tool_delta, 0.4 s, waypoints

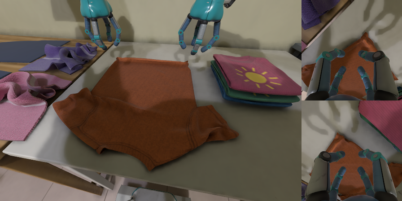R 136 137 371, -5 99 9, -24 7 -97, 45, tips 0 -29 123, 30 0 124, 0 29 123, -29 0 123. L -151 140 416, 3 100 8, 6 -8 100, 45, tips 0 30 123, 29 0 123, 0 -29 123, -29 0 123. Base. Head 9 46. Camera 242, 0 72 70, 100 0 0

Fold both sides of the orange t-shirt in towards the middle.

R504543478492504450499t500500500i501500500m500500500r500500500 L510456480507501550499t500500500i501500500m500500500r500500500 B500500500
